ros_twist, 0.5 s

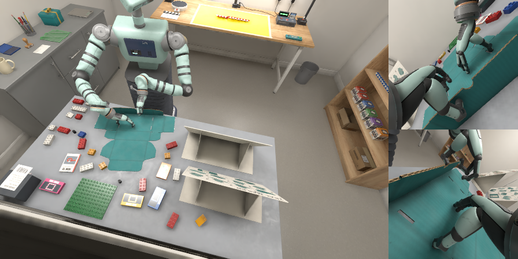R 522 -54 814, 1 4 -100, 0 100 4, 81, tips 16 -8 102, 18 89 104, 3 85 106. L 448 35 854, 18 1 -98, -98 -3 -18, 29, tips 13 -10 91, 13 -68 91, 5 -37 63. Base. Camera 1166 348 1741, -57 3 -82, -5 100 7

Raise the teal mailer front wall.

right_twist: {linear: {x: 0.000, y: 0.000, z: 0.000}, angular: {x: 0.00, y: 0.00, z: 0.00}}
right_gripper: {position: 0.079}
right_thumb: {thumb_x: -0.005, thumb_y: 0.000, thumb_z: 0.000}
right_index: {index_x: 0.000, index_y: 0.000, index_z: 0.000}
right_middle: {middle_x: 0.001, middle_y: 0.010, middle_z: -0.001}
left_twist: {linear: {x: 0.076, y: 0.003, z: -0.033}, angular: {x: 0.00, y: 0.00, z: 0.00}}
left_gripper: {position: 0.027}
left_thumb: {thumb_x: -0.001, thumb_y: -0.002, thumb_z: -0.001}
left_index: {index_x: 0.000, index_y: 0.000, index_z: 0.000}
left_middle: {middle_x: 0.000, middle_y: 0.000, middle_z: 0.000}
cmd_vel: {linear: {x: 0.000, y: 0.000}, angular: {z: 0.000}}
